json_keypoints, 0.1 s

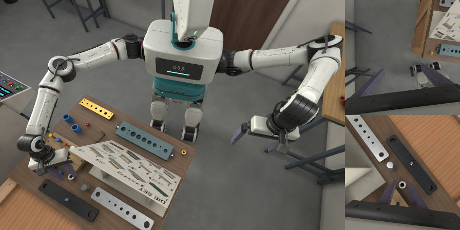R 633 -412 63, 24 13 -96, 49 -87 0, 45. L 407 330 298, 0 0 -100, 0 -100 0, 128. Base. Camera 678 58 910, -47 -6 -88, -19 98 4
{"right": {"points": [604.4, -428.0, 178.0, 617.5, -383.5, 62.5, 649.5, -440.6, 62.7]}, "left": {"points": [407.1, 330.0, 418.0, 407.1, 256.0, 298.0, 407.1, 404.0, 298.0]}, "base": [0.0, 0.0, 0.000]}

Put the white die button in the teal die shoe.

{"right": {"points": [604.9, -427.8, 174.0, 617.9, -383.3, 58.6, 649.9, -440.4, 58.8]}, "base": [-0.2, 0.0, 0.000]}
